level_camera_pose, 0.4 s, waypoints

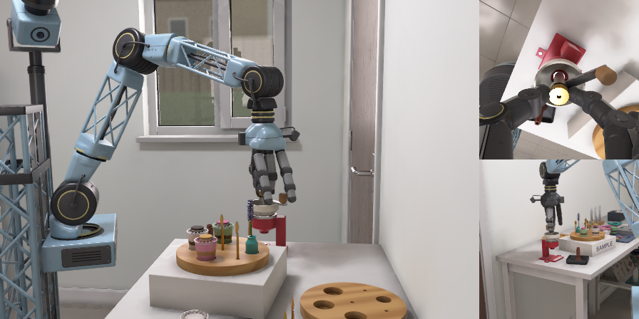R 59 249 1224, 0 100 1, 32 1 -95, 19, tips 0 -22 175, 30 108 169, 0 20 177, -30 109 170. Camera 417, 0 14 99, 100 1 0
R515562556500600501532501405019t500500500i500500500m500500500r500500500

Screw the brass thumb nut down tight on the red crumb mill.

R515562556500600501514501401004t500528487i500491506m500458477r500499500
